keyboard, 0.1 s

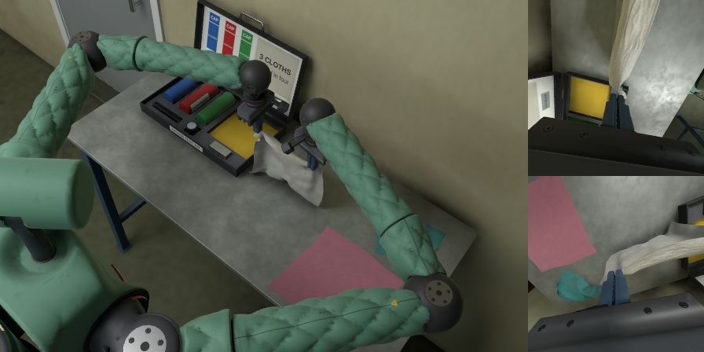R 172 1069 868, 6 100 7, -67 -1 74, 2. L 18 1072 1007, 6 100 7, -64 9 -77, 2. Base. Camera 1317, 3 79 61, 100 -3 0

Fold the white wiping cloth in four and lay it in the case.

R> a7 f9 s8 i1 z2 L> a7 f8 s7 i1 l1 z2
